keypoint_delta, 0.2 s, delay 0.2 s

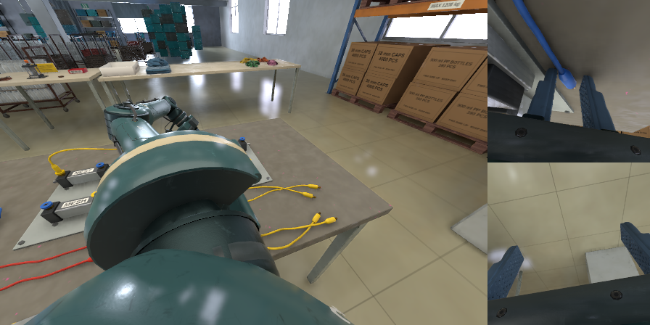R 461 152 -406, 31 94 13, -38 0 92, 110. L -184 402 649, 61 79 -3, 4 1 100, 27. Base. Head 68 39. Camera 418, 0 63 78, 100 0 0

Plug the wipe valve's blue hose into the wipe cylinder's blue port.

R500500500 L500501500499500475501500525 B500500500 E499500
